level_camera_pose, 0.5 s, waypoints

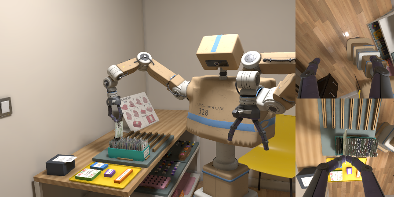R -209 418 1621, 9 100 0, 92 -8 -37, 0, tips 0 -4 145, 0 7 146. L 359 363 997, 0 100 0, -64 0 77, 126, tips 0 75 146, 0 -74 147. Base. Camera 659, -1 18 98, 100 5 0
R448604655509600500592492463000t500500500i500500500 L590591499500600500436500577126t500500500i500500500 B500500500

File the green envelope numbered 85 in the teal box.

R446616652509599504593493463000t500523485i500465476
